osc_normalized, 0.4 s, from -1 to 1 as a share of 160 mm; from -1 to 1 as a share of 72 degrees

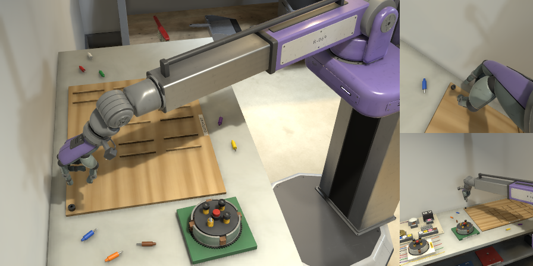R 911 67 975, -2 -1 -100, 94 -33 -1, 14, tips 15 25 122, 15 71 123, 7 36 86, -9 32 78, -19 32 70. Base. Camera 997 916 1847, -32 -67 -67, -90 43 0

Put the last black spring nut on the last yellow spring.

[0.134, -0.087, -0.286, 0.002, 0.005, 0.117, 0.70, 0.000, 0.000, 0.000, 0.000, 0.000, 0.000, 0.000, 0.000, 0.000, 0.000, 0.000, 0.000, 0.000, 0.000, 0.000, 0.000, 0.000, 0.000]
